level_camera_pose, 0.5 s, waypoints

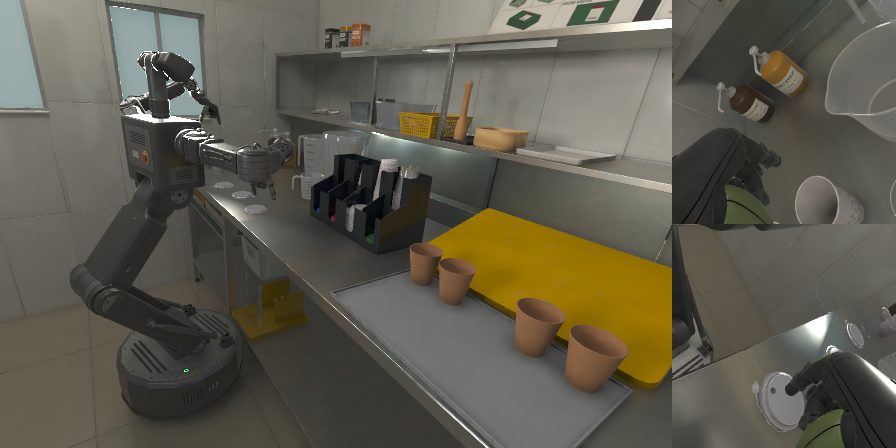R -259 408 1343, 8 99 13, -86 0 51, 56, tips 15 -2 124, 15 95 125, 6 44 74, -10 40 66, -21 39 60. L -665 215 1980, -11 99 13, -72 1 -70, 69, tips 15 12 123, 15 -101 125, 6 -43 74, -9 -41 66, -21 -39 59. Base. Camera 512, 2 36 93, 100 -6 0
R435602586508599513414500551056t500500500i500500500m500500500r500500500l500500500 L334554745489599513428501430069t500500500i500500500m500500500r500500500l500500500 B500500500

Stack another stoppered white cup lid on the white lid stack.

R422614609504599515405499532056t500500501i500500501m500500499r500500499 Li500496498r500501499l501500499 B500499500
